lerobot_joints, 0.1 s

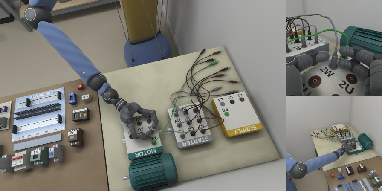R joints 47 46 -71 77 11 7 151, 1051 -269 78, 84 52 -12, 53 -84 5, 19, tips 0 -22 159, 15 20 160, -15 20 160. Torso joints 810. Camera 1202 -291 846, -40 4 -92, 31 95 -9
{"j1.pos": 47.0, "j2.pos": 45.9, "j3.pos": -71.4, "j4.pos": 76.6, "j5.pos": 10.8, "j6.pos": 6.8, "j7.pos": 151.1, "grip.pos": 12, "thumb_x.pos": 0.0, "thumb_y.pos": -21.8, "thumb_z.pos": 158.6, "index_x.pos": 15.2, "index_y.pos": 19.7, "index_z.pos": 159.9, "middle_x.pos": -15.2, "middle_y.pos": 19.8, "middle_z.pos": 159.8, "t1.pos": 809.8}

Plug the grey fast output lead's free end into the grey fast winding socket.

{"j1.pos": 46.5, "j2.pos": 47.1, "j3.pos": -71.0, "j4.pos": 78.2, "j5.pos": 10.9, "j6.pos": 6.5, "j7.pos": 151.1, "grip.pos": 16, "thumb_x.pos": 0.0, "thumb_y.pos": -23.8, "thumb_z.pos": 158.6, "index_x.pos": 15.2, "index_y.pos": 21.7, "index_z.pos": 159.9, "middle_x.pos": -15.2, "middle_y.pos": 21.8, "middle_z.pos": 159.8, "t1.pos": 810.2}
